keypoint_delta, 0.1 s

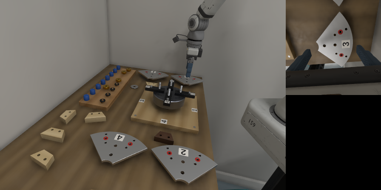R 248 310 792, 0 100 -1, 24 1 97, 110. Base. Camera 388, 3 51 86, 100 -6 0

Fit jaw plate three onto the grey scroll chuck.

R500508501 B500500500
